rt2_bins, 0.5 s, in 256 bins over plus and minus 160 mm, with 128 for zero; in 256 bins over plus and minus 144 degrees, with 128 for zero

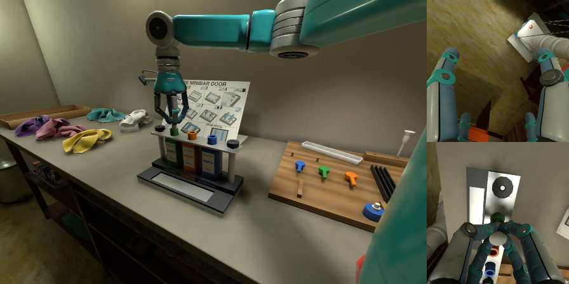R 548 -320 980, 0 0 -100, -38 -92 0, 9, tips 0 -11 122, 10 0 123, 0 12 123, -12 0 123. L 347 301 1221, 0 0 -100, 0 -100 0, 126, tips 0 73 123, 73 0 123, 0 -73 123, -73 0 123. Base. Head -46 23. Camera 141 -66 1110, 64 -66 -39, -72 -70 0

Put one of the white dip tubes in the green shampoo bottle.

0 128 128 118 128 128 128 255 128 128 128 128 128 128 128 128 128 128 128 127 128 128 128 128 128 128 0 128 128 128 128 128 128 128 128 128 128 128 128 128 128 128 128 128
